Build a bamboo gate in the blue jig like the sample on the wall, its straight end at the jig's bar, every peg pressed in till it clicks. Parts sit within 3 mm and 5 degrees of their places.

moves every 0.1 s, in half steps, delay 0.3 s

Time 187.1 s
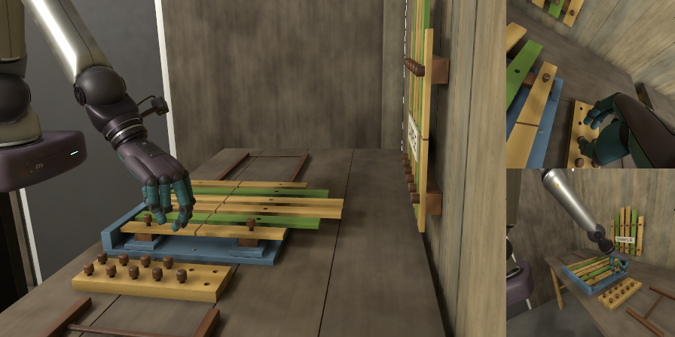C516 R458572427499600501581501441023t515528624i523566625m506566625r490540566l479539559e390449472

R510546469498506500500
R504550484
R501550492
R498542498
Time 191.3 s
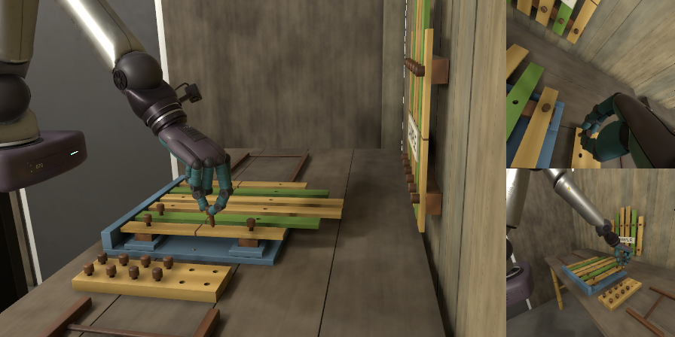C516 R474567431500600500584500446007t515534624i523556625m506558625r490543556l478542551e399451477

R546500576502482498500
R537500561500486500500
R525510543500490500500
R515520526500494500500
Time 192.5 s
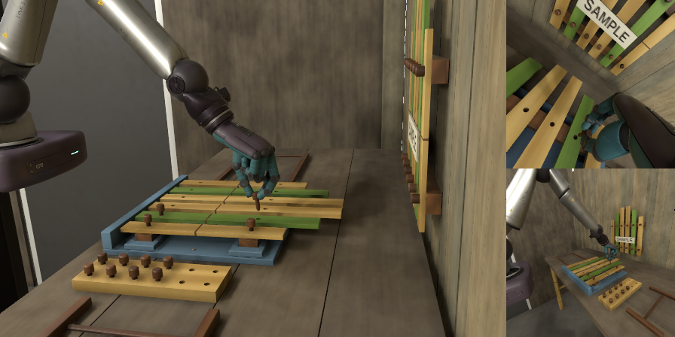C516 R493572460500600500595500469007t515534624i523556625m506558625r490543556l478542551e408455484

R500502500500500504500
R500504500497500506500
R502506500497500508500
R502508500497500510500
R500510500497500510500
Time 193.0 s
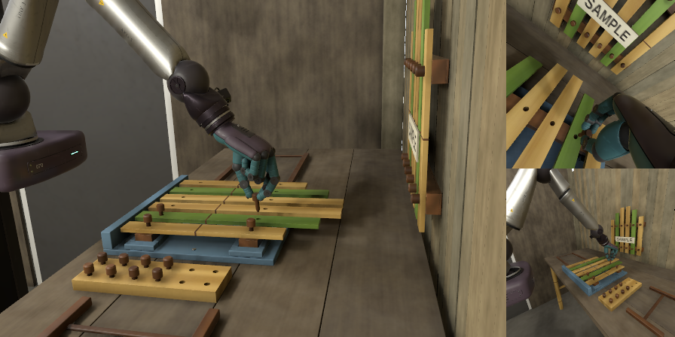C516 R493572459499600500595501469007t515534624i523556625m506558625r490543556l478542551e409456485

R500512498
R498514500
R498516498
R498518500
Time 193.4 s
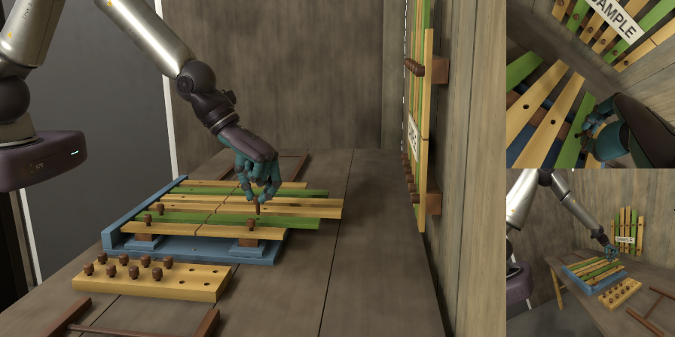C516 R493574459494600498595505469007t515534624i523556625m506558625r490543556l478542551e411457488

R498518500
R498520500
R498518500
R498516500
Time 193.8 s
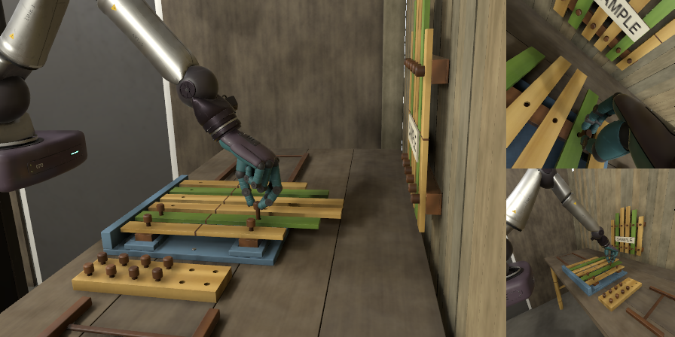C516 R493577459493600498595506469007t515534624i523556625m506558625r490543556l478542551e413458488

R496514500
Rm500496499
hold
hold
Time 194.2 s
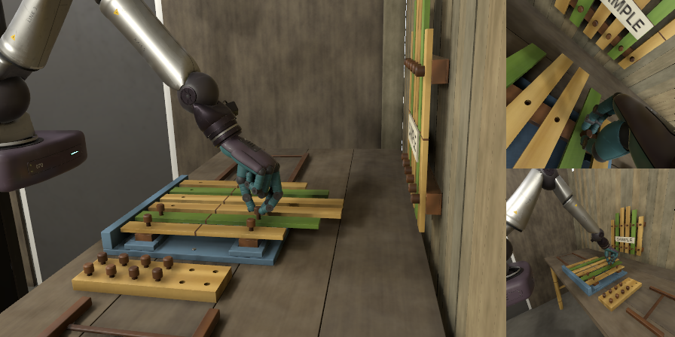C516 R493579459493600498595506469007t515534624i523555625m506558625r490543556l478542551e415460488

Rt500505499i500497499m500498499
Rt500499500i500499500m500500499
Rt500498500i500502500m500502500
Rt500496500i500505500m500504500
Rt500494500i500510500m500506500r500499502l500499501
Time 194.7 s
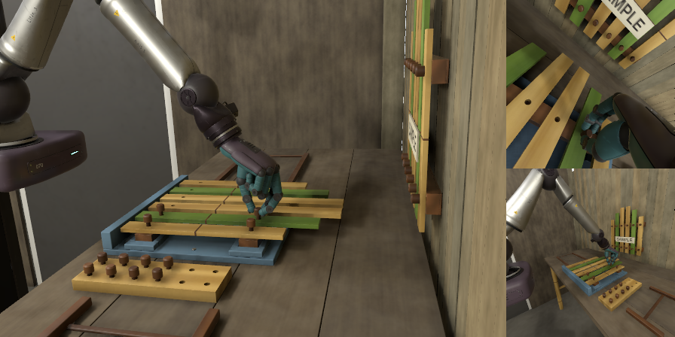C516 R493580459493600498595505469008t515534624i523555625m506558625r490543556l478542551e415460487

Rt500495500i500510500m500507500r500497503l500500503
Rt500498500i500506500m500504500r500498506l500499503
Rr500499504l501498506
R498490500r500500503
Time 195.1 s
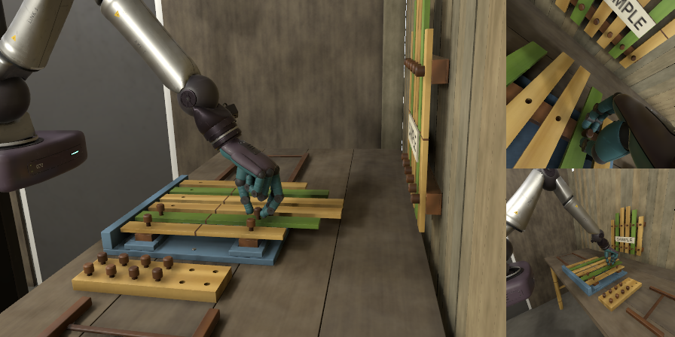C516 R493580459493600498595506469016t515530624i524560625m506562625r490542556l478541551e415460487

R498478500i500499500r500500502l500500503
R495464495r500500502l500500502
R487454488500504500500r500500502
R475456477500506498500r500500502
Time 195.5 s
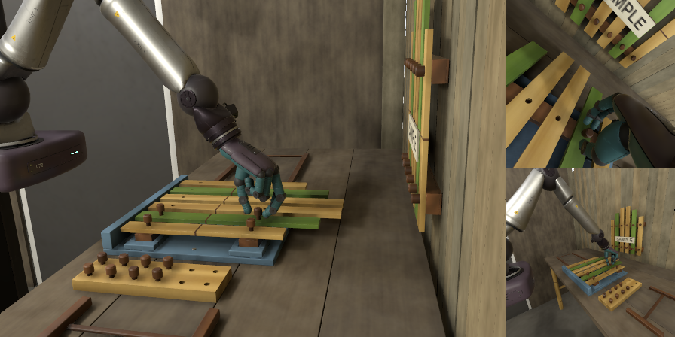C516 R493580459493600498595506469023t515528624i524566625m506566625r490540562l479539557e415460487

R458472465502510498500r500500502
R444486449502516496500r500500502
R427494435500520496500
R414496424500524496500
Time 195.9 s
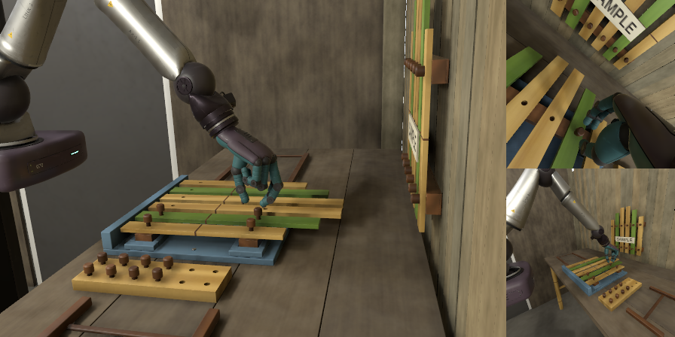C516 R492575458493600498594506468023t515528624i524566625m506566625r490540564l478539559e411456488

R405498416500526496500
R401498414500526496500
R403500416501526494500
R411502421501524494500
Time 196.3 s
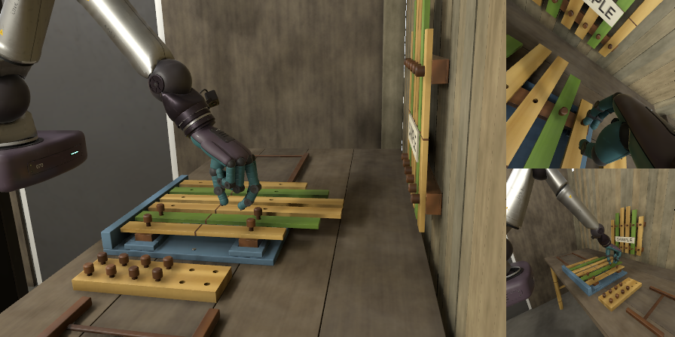C516 R481572448495600499590504457023t515528624i524565625m506566625r490540566l478539559e405453484

R421506432500520496500
R436516446500516498500
R452528460500512498500
R469538474500508498500
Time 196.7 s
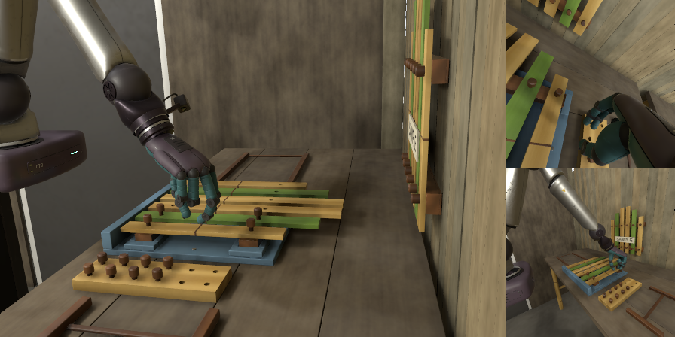C516 R465572434498600500583501444023t515528624i524565625m506566625r490540566l478539559e396450477

R482546484
R491548493
R494546499
R496538502
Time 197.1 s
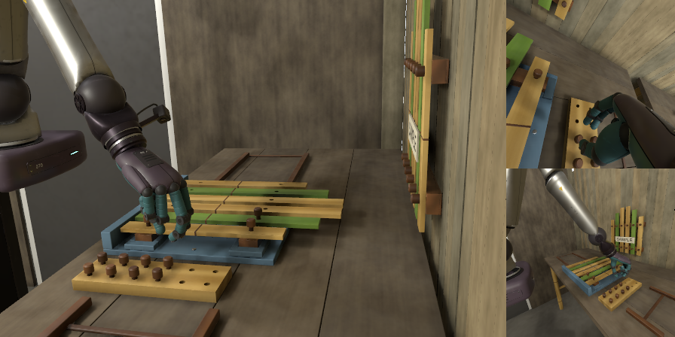C516 R456576426500600501578500438023t515528624i524565625m506566625r490540566l478539559e393451470

R498526502
R498516500
hold
hold
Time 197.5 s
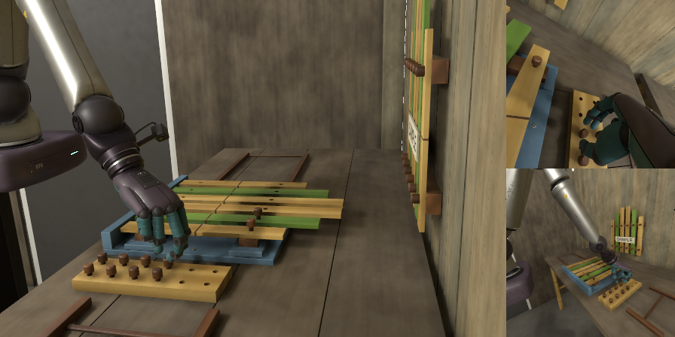C516 R455584425500600500578500437023t515528624i524565625m506566625r490540566l478539559e396456465

hold
hold
Rt500504500i500496500m500496500
hold
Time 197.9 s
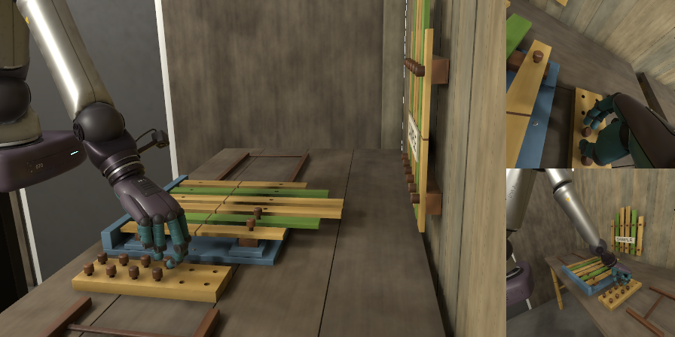C516 R455586425500600500578500437023t515528624i524565625m506566625r490540566l478539559e397457464

Rt500504500i500496500m500496500
Rt500503500i500495500m500496500
Rt500503500m500496500
Rt500503500i500495500m500496500
Rt500499500i500495500m500496500
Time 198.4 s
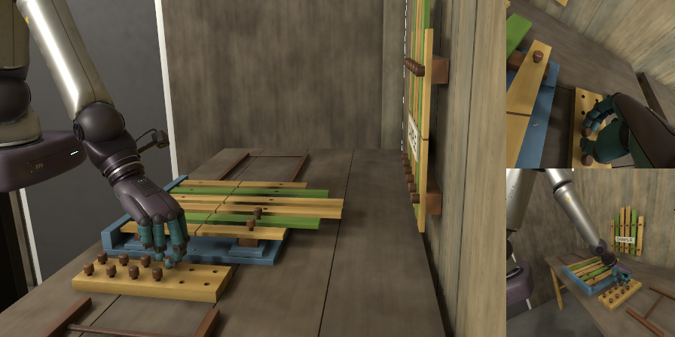C516 R455586425500600500578500437015t515532624i524561625m506562625r490540566l478539559e397457464

R498498502t500503499i500498499m500499499
Rt501508497i499497498m500498498r500501498l501500499
Rt501514496i499497498m500497498r500500497l501500497
R498496500i499496498m500496498
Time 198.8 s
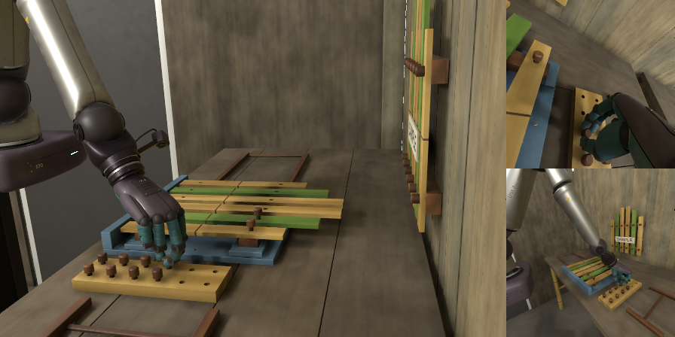C516 R455586425500600500578500437011t515532625i524557626m506559625r490540566l478539559e397457464

R498490500t501511497i499495498r500500497
R498486500i498494498m499494498r500500497l501500498
R498482502l501501498
R498480502r500500497l500501498
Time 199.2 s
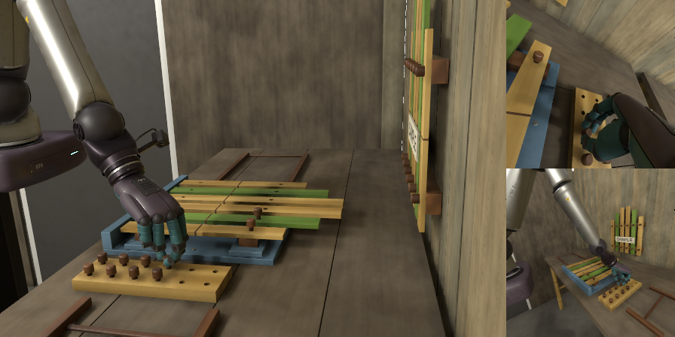C516 R455586425500600500578500437008t515536624i524558625m507560625r490540563l479539557e397457464

R500476500m500495498l500500498
R500470500
R498462500r500501497l500501498
R498450502
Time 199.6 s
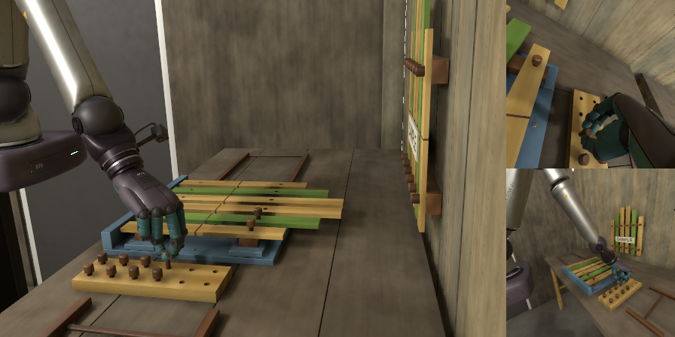C516 R455583425500600500578500437008t515535624i523558625m506559625r490540560l479540554e396455465

R497438506
R496436516500498500500
R494442534500494500500r499501499l500501499
R492460553500488500500
